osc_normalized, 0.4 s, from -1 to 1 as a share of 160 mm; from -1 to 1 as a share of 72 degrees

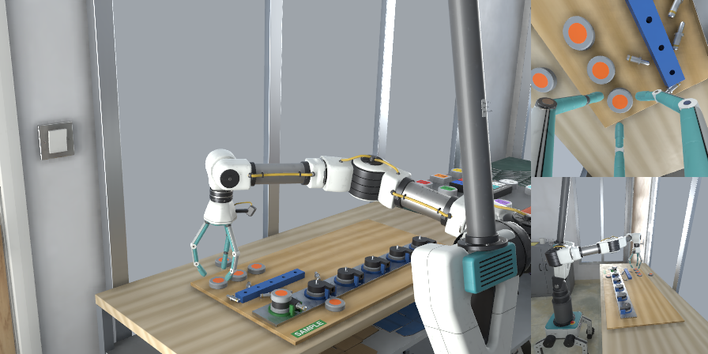R 698 175 53, 5 2 -100, -58 81 -1, 61, tips 0 -37 199, 32 19 199, -32 18 199. Base. Camera -555 967 742, 77 -58 -28, -60 -80 1

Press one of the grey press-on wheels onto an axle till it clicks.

[0.003, -0.001, -0.118, -0.004, -0.001, 0.000, 0.40, 0.000, 0.024, 0.000, -0.024, -0.012, 0.000, 0.024, -0.011, 0.000, 0.000, 0.000, 0.000]
